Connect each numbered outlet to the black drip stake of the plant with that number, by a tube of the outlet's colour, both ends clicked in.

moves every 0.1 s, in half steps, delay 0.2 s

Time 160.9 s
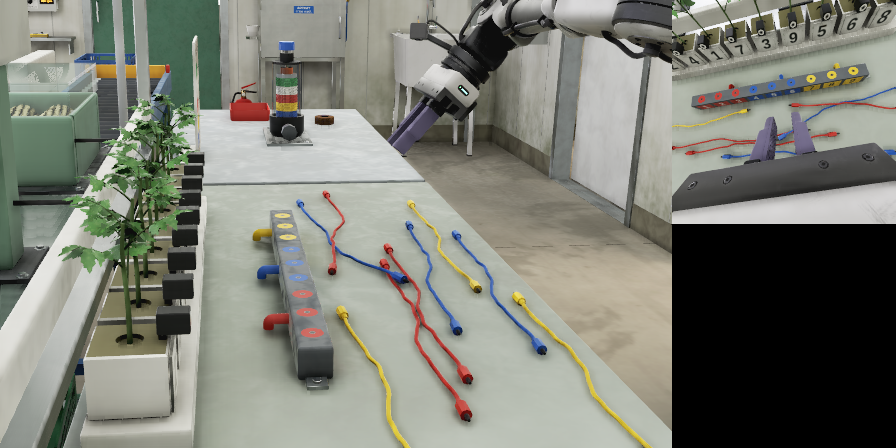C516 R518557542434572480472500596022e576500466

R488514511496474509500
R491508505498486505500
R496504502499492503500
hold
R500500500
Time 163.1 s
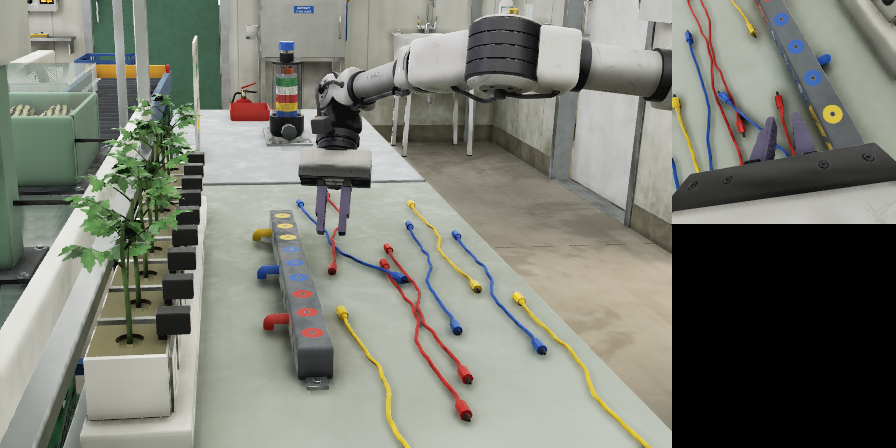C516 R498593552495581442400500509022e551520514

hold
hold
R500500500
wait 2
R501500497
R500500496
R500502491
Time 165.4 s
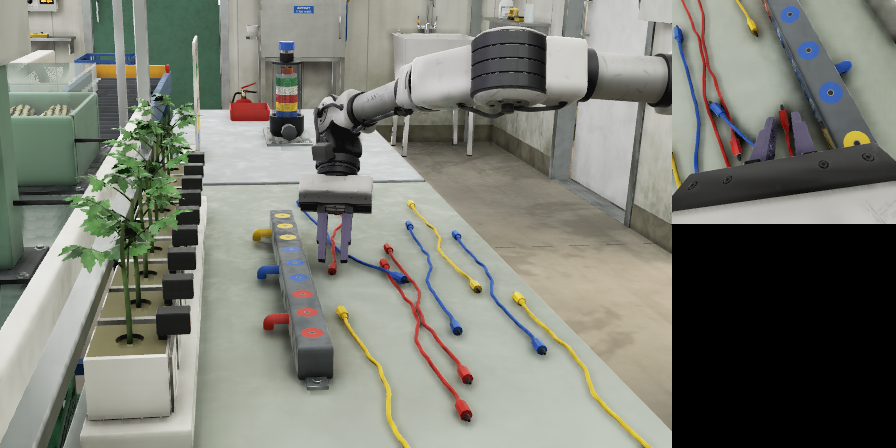C516 R499601543497582443400501507022e552523508

R499512498
R499510498
R500500500
hold
hold
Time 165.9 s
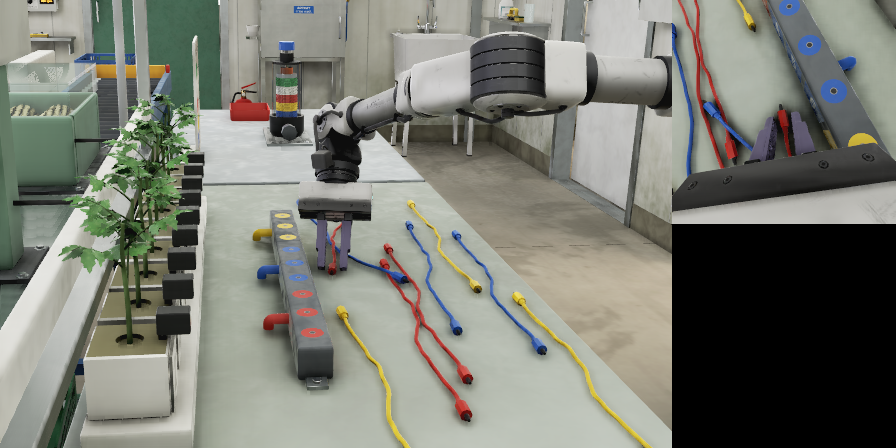C516 R499603543497582443400501507022e551524508

hold
hold
hold
R500500500500500500478
hold
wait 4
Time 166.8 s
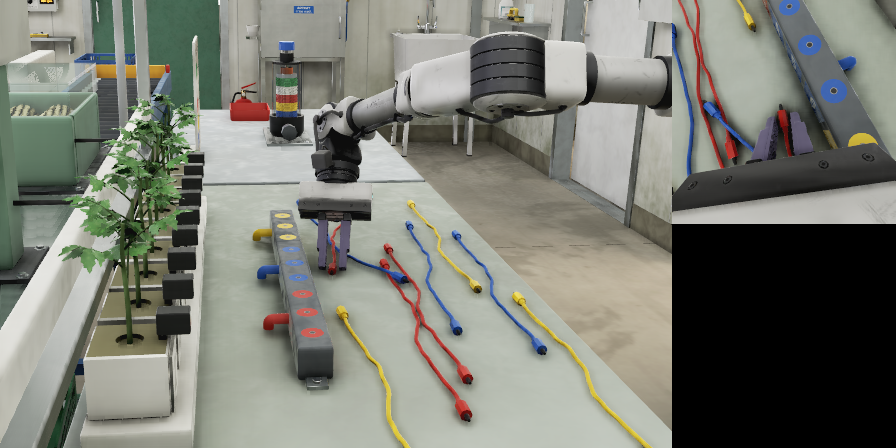C516 R499603543497582443400501507013e551524508

hold
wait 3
R502482495500504500500
R503460489498510501500
R502432483498522501500
R499416482500538500500
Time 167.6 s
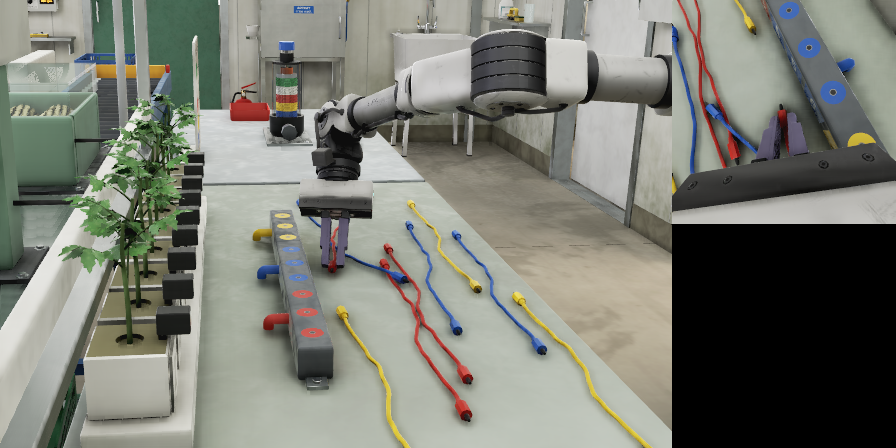C516 R499601542495582443400501509012e552523507

R492414477500560500500
R489422474500576500500
R483434473500582500500
R475446470499584498500e552472402
R464456467499584498500e554496398
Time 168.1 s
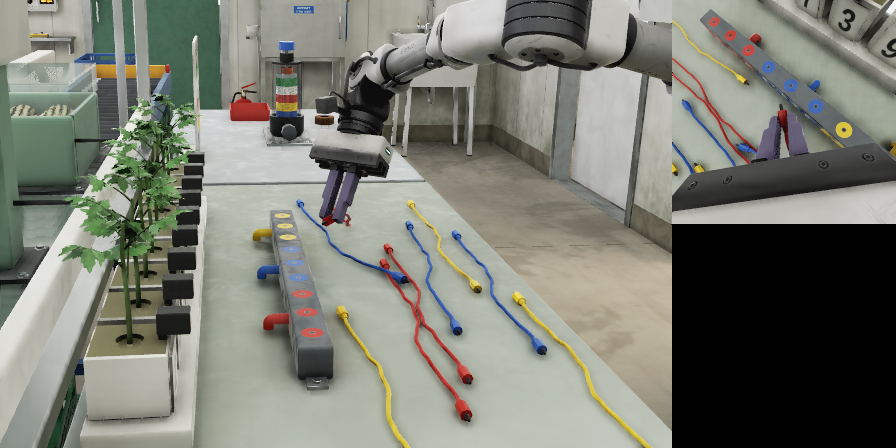C516 R497579536465582454420500561012e561503488

R452466462500582500500
R425482456501576502500
R401502455500566500500
R396516463500544500500
R409520474501522502500
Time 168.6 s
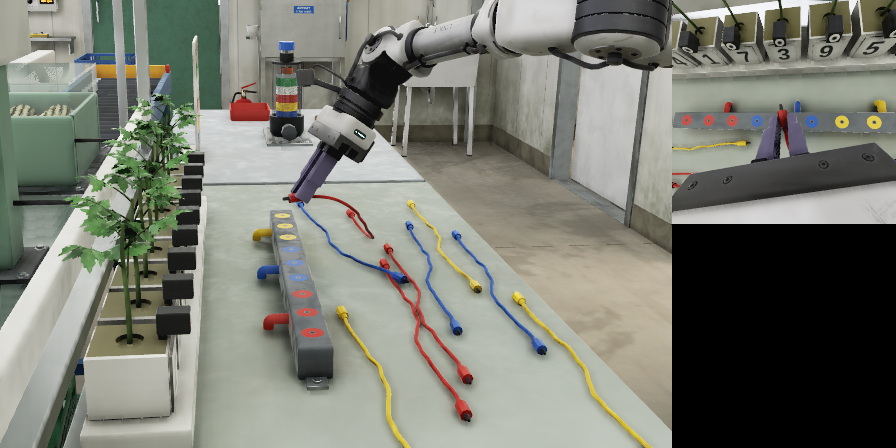C516 R481572526445582487478501597012e572506468

R433516488501508502500
R454512495
R475510500
R488506499
R496504500
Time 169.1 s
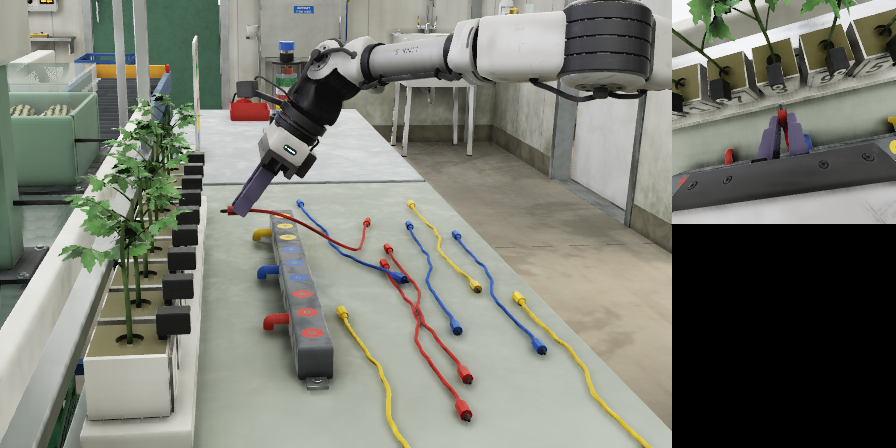C516 R465576522443582493488501599012e568513471

R498502501
hold
hold
hold
R493500499497500499500
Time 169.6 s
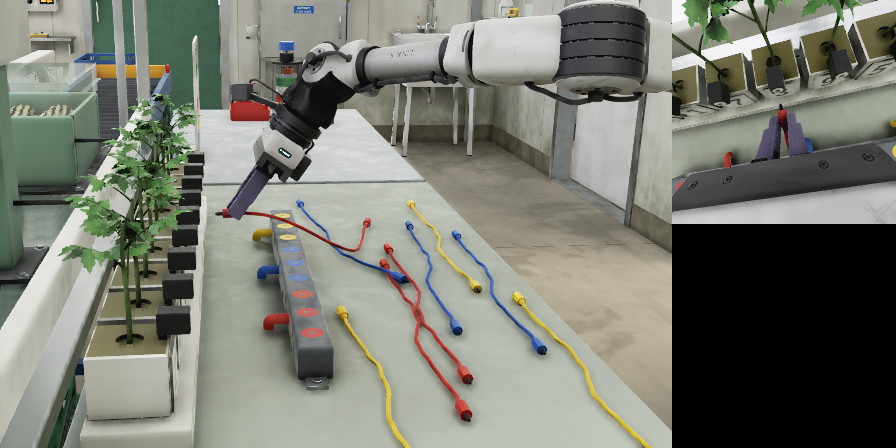C516 R464577522443582492488501599012e567513471

R486502499
R482504501
R483502498
R486500499
R488498499
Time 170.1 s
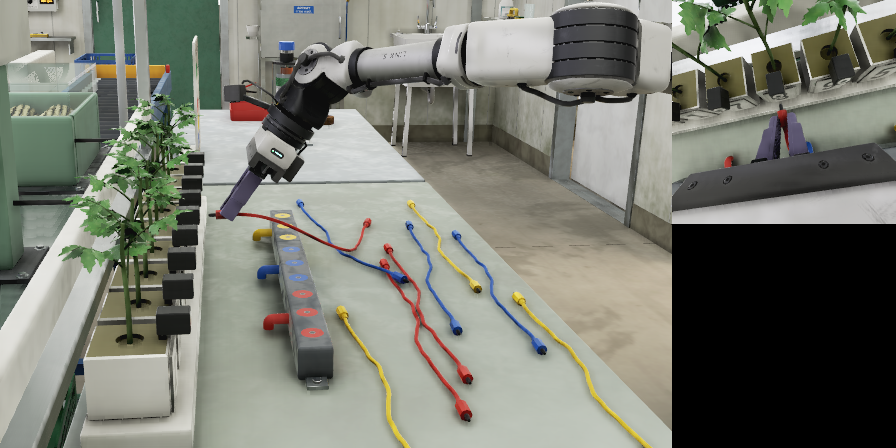C516 R461577522444582491488502599012e566514473

R488500499
R487500498
hold
hold
R496500500
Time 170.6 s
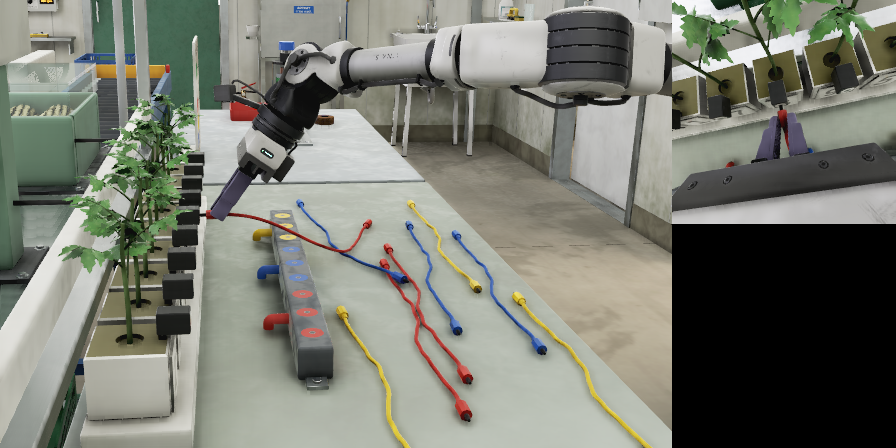C516 R459577522444583491487502599012e565515475

hold
R494500501
R488500499
R480500497
R476500497
R471500497
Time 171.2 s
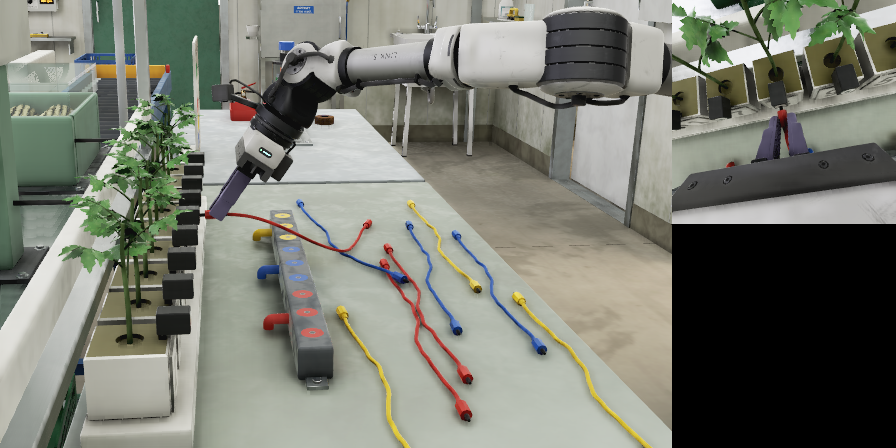C516 R458577522445583491487502599012e564515475

R469500496
R466500496
hold
R476500497
R488500499
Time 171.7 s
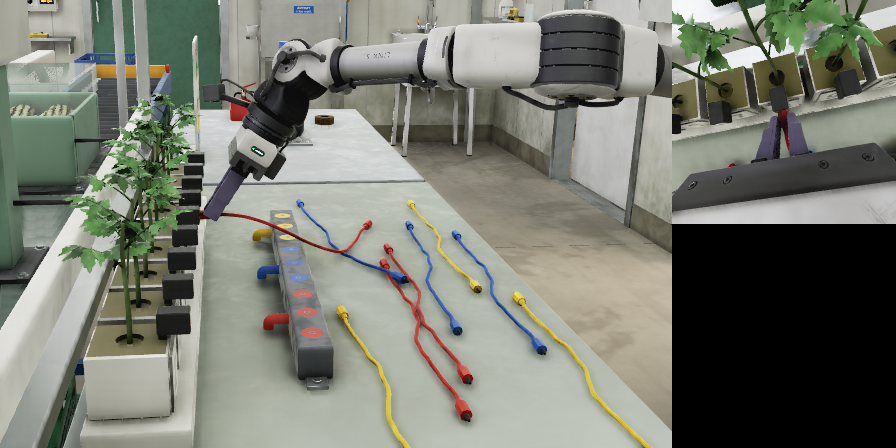C516 R456577521447584491487502599012e563516478

R501500502
R503500501
hold
hold
R503498501500500500514
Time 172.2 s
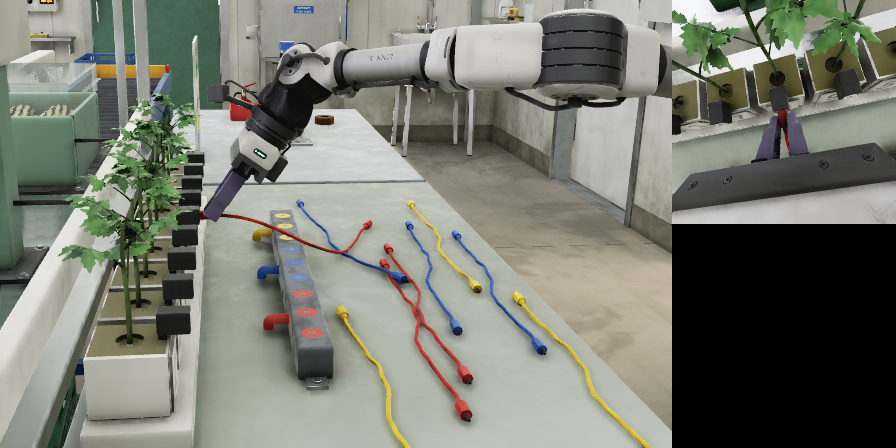C516 R456577521444582491487502599012e564516476

hold
hold
R503498501
R503498501
R510488502502500499500
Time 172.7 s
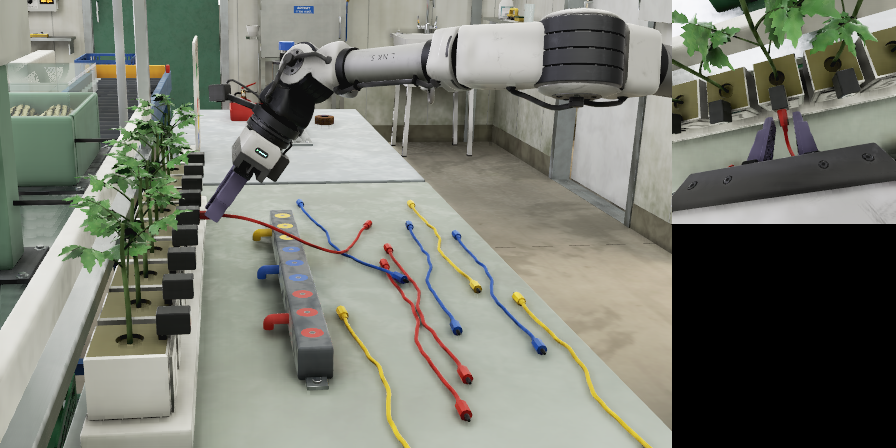C516 R457577521444582491487502599026e564515476

R522470502
R539452504
R557440506501500497500
R579434508501500493500e539440470
R593436513501502486497
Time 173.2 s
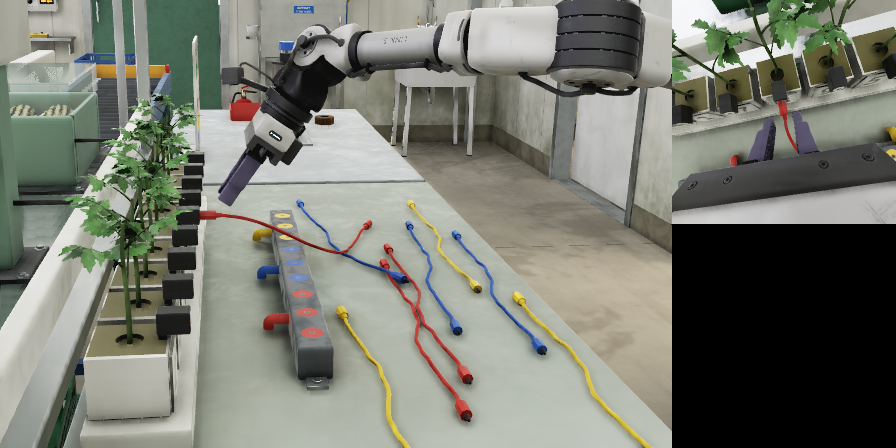C516 R465568522444583492487501599026e568509471

R598458534502514478500
R592486557502528474500
R570506580499548473500
R551514595497564472500
R538520600496574475500
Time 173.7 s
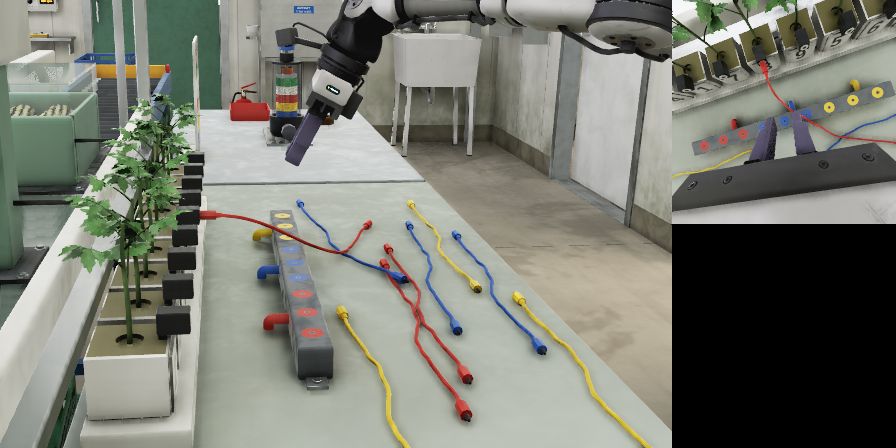C516 R486559531457590499501501600023e575500467

R530520598494576480500
R530522595495576487500
R535522595497576495500
R539524590507574505500
R542526587516572514500
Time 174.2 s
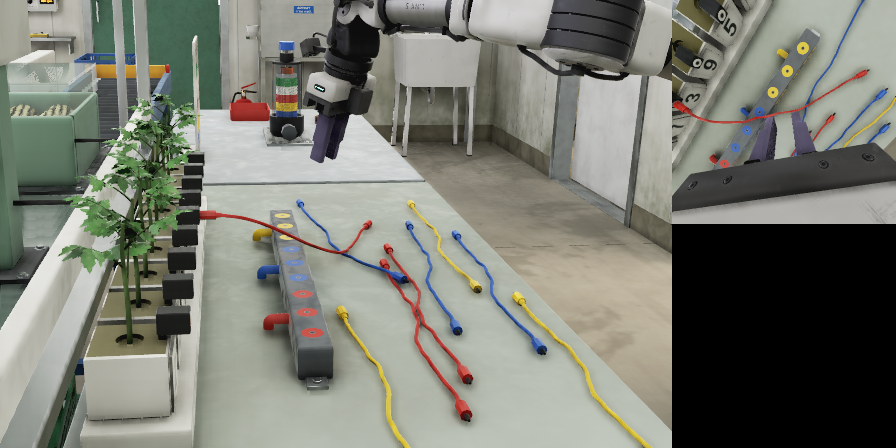C516 R496564558480597517568500574023e564509477

R541528580527568517500
R539530577535566515500
R536536571541564512500
R533542571540564508500
R529562566529564503500
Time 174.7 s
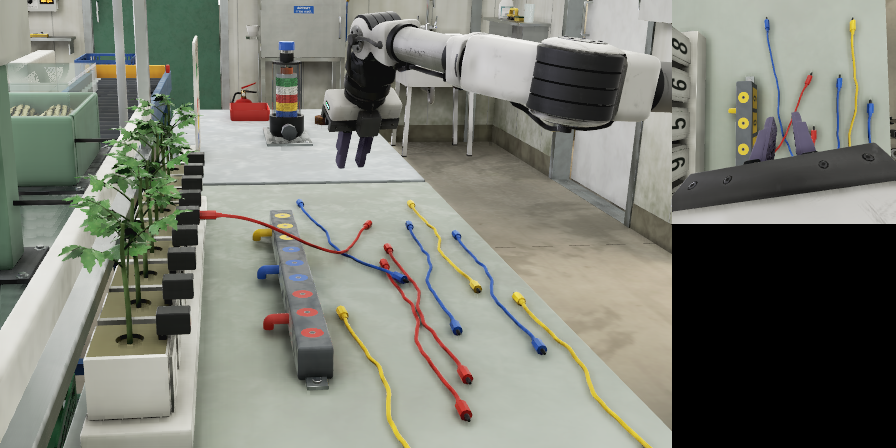C516 R506571578488588547596500526023e563523475

R524582562516562500500
R517588545506550499500
R510580527503534501500
R505560513501518502500
R504542507500510500500
